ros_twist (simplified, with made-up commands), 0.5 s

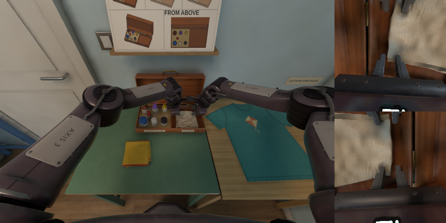R 666 -169 837, 33 21 -92, 94 1 34, 22. L 666 -63 838, 34 -17 -93, -94 0 -35, 22. Base. Head 0 48. Camera 136 -2 1430, 67 0 -75, 0 -100 0

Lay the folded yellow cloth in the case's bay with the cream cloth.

right_twist: {linear: {x: 0.003, y: 0.001, z: 0.052}, angular: {x: 0.00, y: 0.01, z: 0.00}}
right_gripper: {position: 0.040}
left_twist: {linear: {x: 0.001, y: 0.001, z: 0.061}, angular: {x: -0.02, y: 0.01, z: 0.02}}
left_gripper: {position: 0.040}
cmd_vel: {linear: {x: 0.000, y: 0.000}, angular: {z: 0.000}}
head: {pan: 0.00, tilt: 0.00}
